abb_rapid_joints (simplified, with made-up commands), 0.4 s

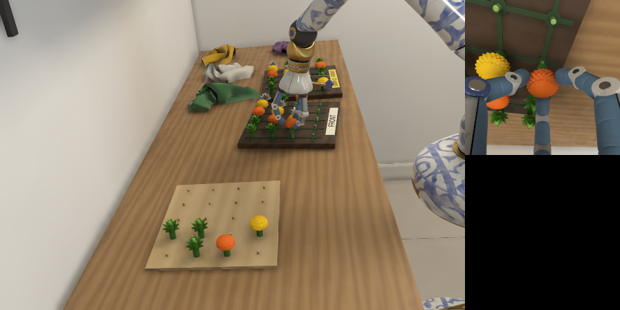R joints 23 38 -18 96 28 42 -121, 500 -290 75, 18 2 -98, 43 90 9, 32, tips 0 -25 146, 22 12 146, -20 11 147. Torso joints 511. Base. Camera 469 1045 663, 14 -88 -45, -99 -10 -11
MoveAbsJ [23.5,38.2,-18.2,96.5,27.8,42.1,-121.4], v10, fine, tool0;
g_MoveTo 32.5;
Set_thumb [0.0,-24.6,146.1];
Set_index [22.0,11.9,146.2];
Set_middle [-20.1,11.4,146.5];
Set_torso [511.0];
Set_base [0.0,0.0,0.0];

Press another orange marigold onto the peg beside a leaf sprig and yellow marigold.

MoveAbsJ [23.9,39.0,-17.6,96.8,28.2,40.9,-121.9], v30, fine, tool0;
g_MoveTo 17.5;
Set_thumb [0.0,-18.8,144.6];
Set_index [15.7,7.1,144.0];
Set_middle [-13.1,7.6,143.5];
Set_base [0.1,0.2,0.0];
